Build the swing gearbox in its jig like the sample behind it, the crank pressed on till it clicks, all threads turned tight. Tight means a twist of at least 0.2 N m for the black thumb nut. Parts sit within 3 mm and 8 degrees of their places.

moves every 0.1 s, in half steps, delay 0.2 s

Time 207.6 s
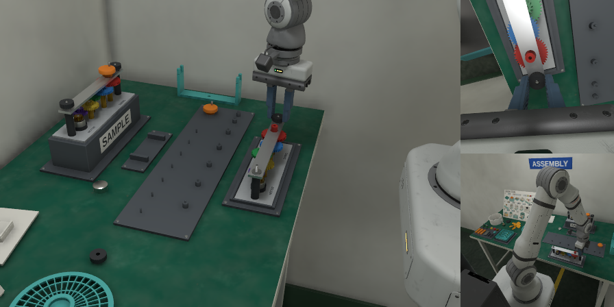C533 R532624475500600500427500569023e569488439

R499500498501612502500
R499500498500612500500
R499500498500612500500
R499500498500604500510
R499500498500568500508
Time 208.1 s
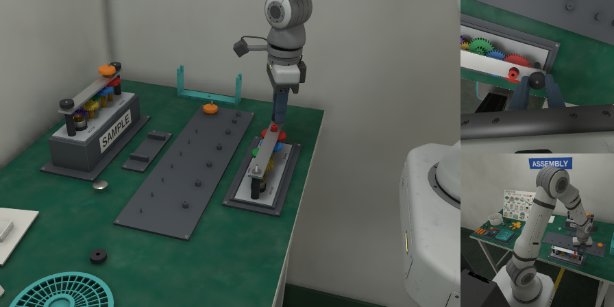C533 R532624475500600500522500598023e569488439

R499500498500528500500
R500500500
hold
hold
hold
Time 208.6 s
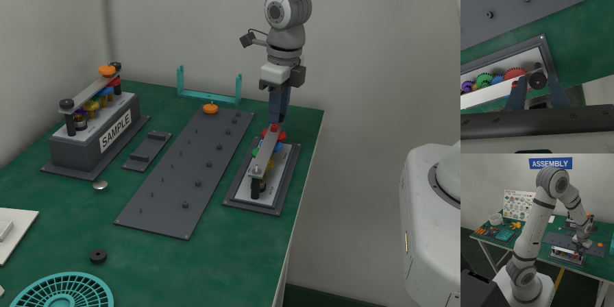C533 R531624475500600500551500586031e569488439

hold
R500500500500456500500
R500500500500414500500
R500500500500398500500
R500498500500396500500
R500498500500394500500
R500500500500394500500
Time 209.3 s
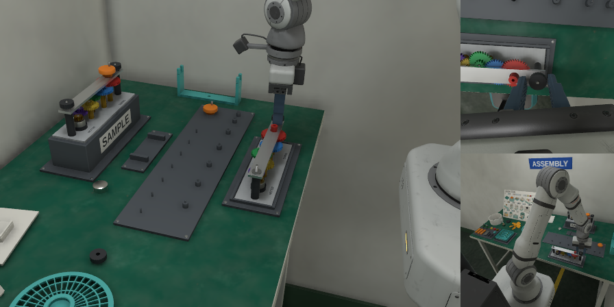C533 R531624475500600500484500599031e569488439

R500500500500396500500
R500500500500396500500
R500500500500396500500
R500500500500396500500
R500500500499396498500
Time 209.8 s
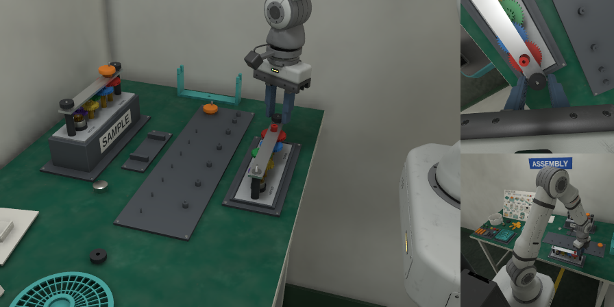C533 R531624475500600500414500550031e569488439

R500500500499396498500
R500500500500396500500
R500500500500396500500
R501498502500396500500
R500500500500394500500
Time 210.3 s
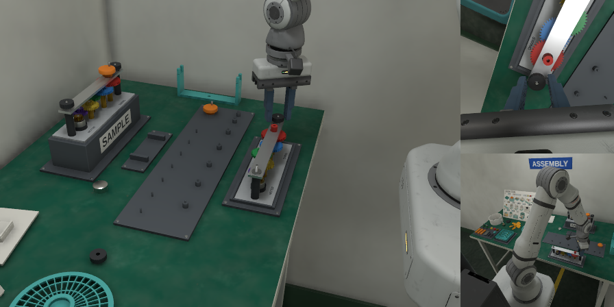C533 R531624475500600500410500457031e569488439

R500500500500394500500
R502500499499396498500
R500500500499396498500
R500500500500396500500
R500498500500396500500
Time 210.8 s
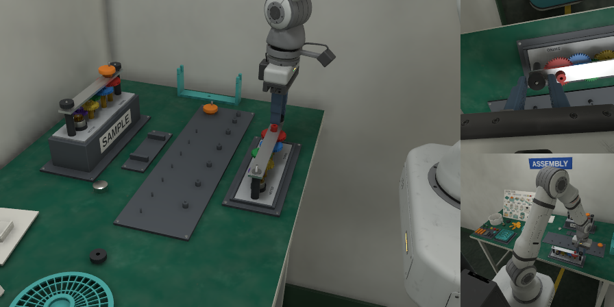C533 R531624475500600500485500401031e569488439

R500498500500396500500
R500500500500396500500
R500500500500396500500
R500500500500396500500
R500500500500396500500
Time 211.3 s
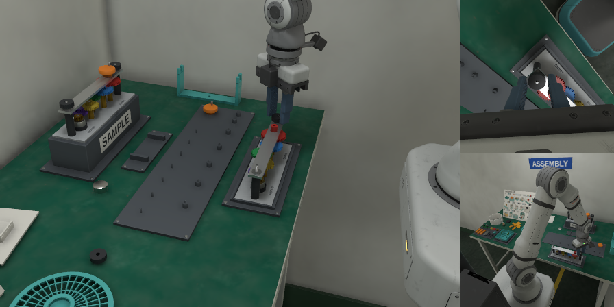C533 R531624475500600500573500432031e569488439

R500500500500396500500
R500500500500402500487
R500500500500436500500
R500500500500474500500
hold
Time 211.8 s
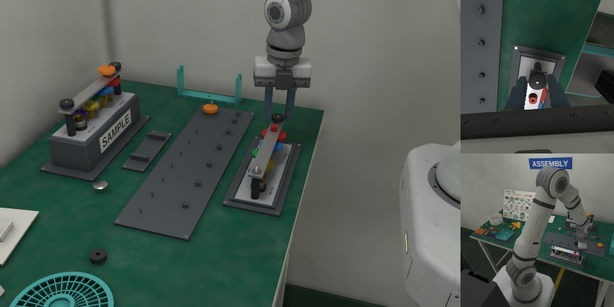C533 R531624475500600500598500519026e569488439

hold
R500498500500500500493
R500498500500500500504
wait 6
R500498500500544500500
R500498500500586500500
R500498500500602500500
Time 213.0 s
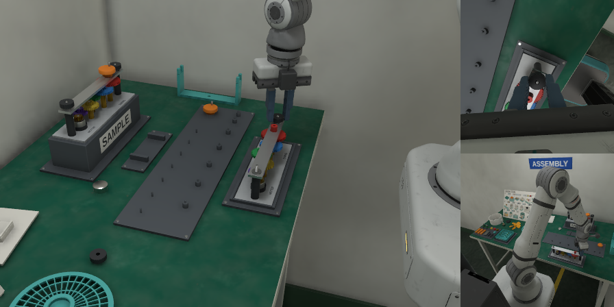C533 R531624475500600500598500518025e569488439

R500498500500604500500
R500498500500606500500
R500498500500604500500
R502498499500604500500
R502498499500604500500
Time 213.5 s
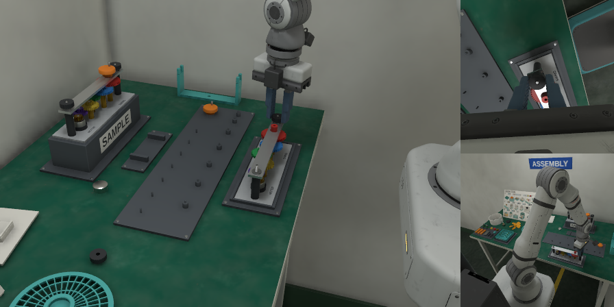C533 R531624475500600500572500430025e569488439

R500498500500606500500
R500498500500606500500
R500498500500604500500
R502498499500604500500
R502498499500604500500
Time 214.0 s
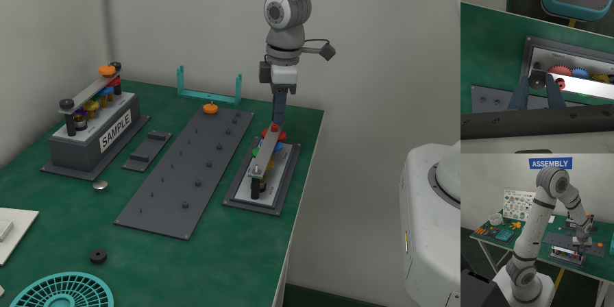C533 R531624475500600500483500402025e569488439

R502498499500604500500
R500498500500606500500
R499498498500606500500
R499500498500604500500
R500500497500604500500
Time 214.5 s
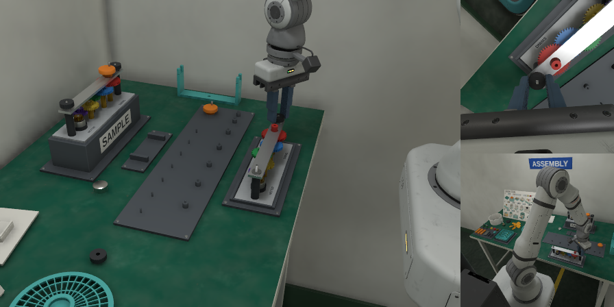C533 R531624475500600500409500459025e569488439

R500500497500604500500
R500498497500606500500
R499498498500606500500
R500500500500486500500
hold
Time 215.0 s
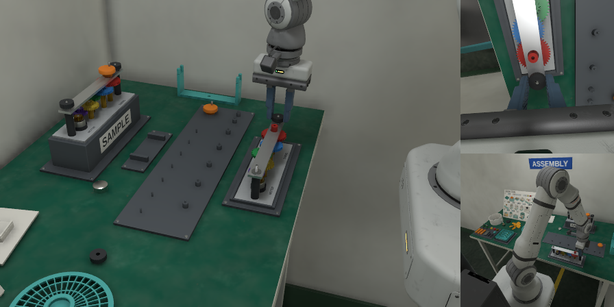C533 R532624475500600500414500552026e569488439

hold
hold
hold
R502500499500514500500
R502500499500530500500
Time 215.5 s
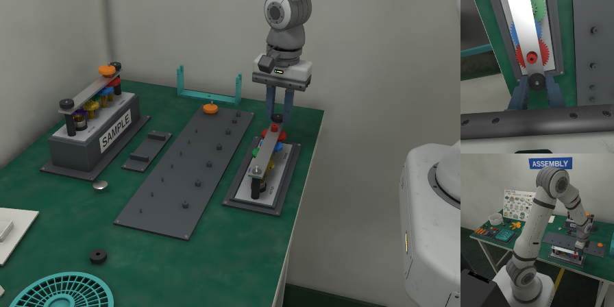C533 R531624475500600500407500538025e569488439

R500500500500538500500
R501500502500538500500
R501500502500538500504
R500500500500536500500
R502500499500528500500
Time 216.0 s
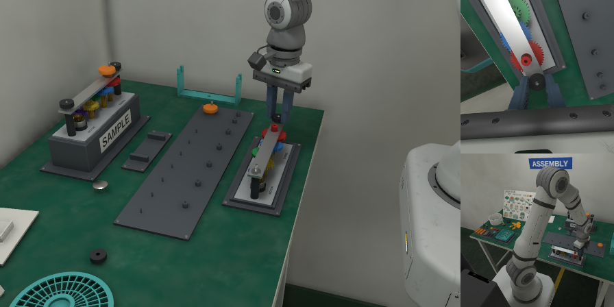C533 R531624475500600500426500567024e569488439

R500500500500498500500
hold
hold
hold
hold
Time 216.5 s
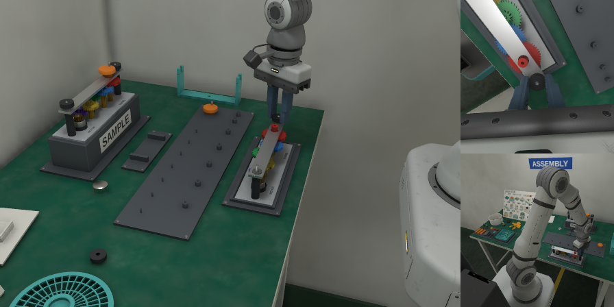C533 R531624475500600500428500569023e569488439

R500500500500498500510
R500500500500500500508
hold
hold
R500500500500498500500
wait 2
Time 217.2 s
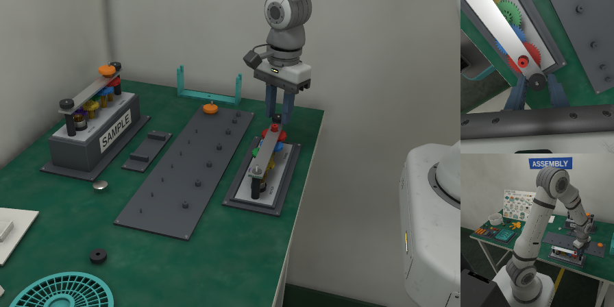C533 R531624475500600500427500569031e569488439

R499484498500496500500
R495470494500492500500
R475472472500480500500
R453486448500468500507
R438498432500464500500
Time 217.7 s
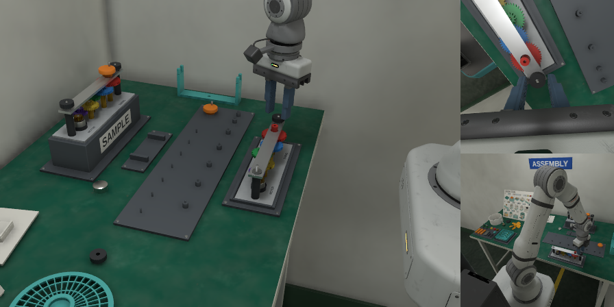C533 R529619472500600500422500563031e570486435

R434504425500464500500
R433508423500464500500
R431510424500464500500
R431510424498464501500
R433510423498464501500
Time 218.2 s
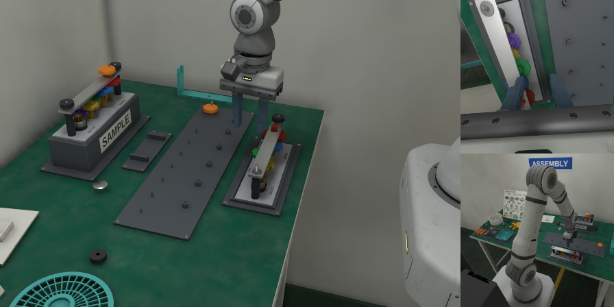C533 R511621453500600501406500533038e561488426

R433510423498464501500
R431508424498464501500
R431508424500464500500
R431510424500464500500
R431510424498464501500
